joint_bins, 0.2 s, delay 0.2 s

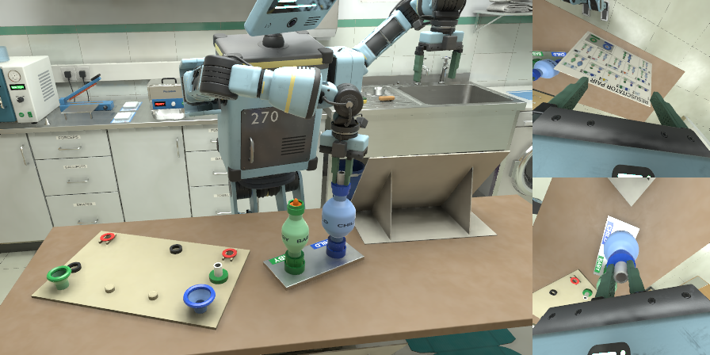R joints 118 2 -107 75 111 -79 114, 475 36 248, 1 0 -100, 71 71 1, 21. L joints 8 130 22 104 133 -95 25, 337 391 463, 0 0 -100, 0 100 0, 110. Torso joints 504. Base. Camera 1298 -424 700, -86 27 -43, 30 95 -1

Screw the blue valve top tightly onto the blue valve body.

127 128 128 127 129 127 127 0 128 128 128 129 128 128 128 255 129 128 128 128
